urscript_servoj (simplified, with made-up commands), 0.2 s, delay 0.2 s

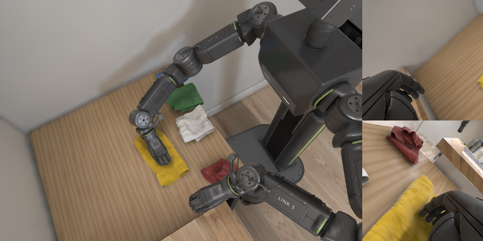R joints 62 16 -70 51 100 -71 -78, 569 -43 833, -1 3 -100, -19 98 3, 60, tips 12 1 104, 18 74 105, 3 73 105, -11 73 102, -22 73 92. L joints 91 67 -106 130 29 -58 85, 503 209 977, 24 -9 -97, -97 2 -24, 68, tips 12 1 105, 18 -79 105, 3 -80 105, -11 -80 102, -23 -80 90. Torso joints 733. Base. Camera 567 368 1802, -11 -48 -87, -92 38 -9
right: servoj([1.0869, 0.2866, -1.2185, 0.8913, 1.7511, -1.2325, -1.3661])
right: rq_move(66)
right: set_thumb([0.012, 0.001, 0.104])
right: set_index([0.018, 0.074, 0.105])
right: set_middle([0.003, 0.073, 0.105])
right: set_ring([-0.011, 0.073, 0.102])
right: set_little([-0.022, 0.073, 0.092])
left: servoj([1.5887, 1.1692, -1.8478, 2.2725, 0.5133, -1.0103, 1.4767])
left: rq_move(40)
left: set_thumb([0.012, 0.001, 0.105])
left: set_index([0.018, -0.079, 0.105])
left: set_middle([0.003, -0.080, 0.105])
left: set_ring([-0.011, -0.080, 0.102])
left: set_little([-0.023, -0.080, 0.090])
set_torso([0.733])
set_base([0.000, 0.000, 0.0000])

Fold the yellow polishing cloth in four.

right: servoj([1.0817, 0.2832, -1.2159, 0.8792, 1.7551, -1.2318, -1.3781])
right: rq_move(237)
right: set_thumb([0.016, 0.047, 0.093])
right: set_index([0.017, 0.052, 0.103])
right: set_middle([0.003, 0.062, 0.103])
right: set_ring([-0.011, 0.068, 0.102])
right: set_little([-0.023, 0.070, 0.091])
left: servoj([1.5894, 1.1698, -1.8477, 2.2713, 0.5150, -1.0085, 1.4752])
left: rq_move(39)
left: set_index([0.017, -0.079, 0.105])
left: set_little([-0.023, -0.081, 0.089])
set_base([0.000, 0.000, -0.0002])
